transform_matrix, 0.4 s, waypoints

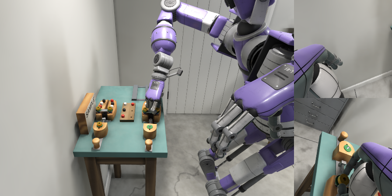R 404 -30 53, 0 0 -100, 40 92 0, 9, tips 17 30 107, 18 64 108, 7 44 74, -10 40 66. L 269 441 332, 0 0 -100, -98 -18 0, 96, tips 15 12 123, 21 -106 124, 4 -106 125, -13 -107 122. Base. Camera 438 709 573, 1 -85 -52, -100 -1 0
right matrix: -0.918 0.397 -0.001 0.404 0.397 0.918 -0.004 -0.030 -0.001 -0.004 -1.000 0.053; gripper: 0.009; thumb: 0.017 0.030 0.107; index: 0.018 0.064 0.108; middle: 0.007 0.044 0.074; ring: -0.010 0.040 0.066
left matrix: 0.177 -0.984 -0.005 0.269 -0.984 -0.177 0.000 0.441 -0.001 0.005 -1.000 0.332; gripper: 0.096; thumb: 0.015 0.012 0.123; index: 0.021 -0.106 0.124; middle: 0.004 -0.106 0.125; ring: -0.013 -0.107 0.122
base: 0.000 0.000 0.000

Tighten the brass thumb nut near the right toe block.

right matrix: -0.859 0.511 -0.002 0.403 0.511 0.859 0.004 -0.030 0.004 0.002 -1.000 0.052; gripper: 0.000; thumb: 0.018 0.034 0.104; index: 0.019 0.057 0.105; middle: 0.007 0.044 0.072; ring: -0.010 0.040 0.064
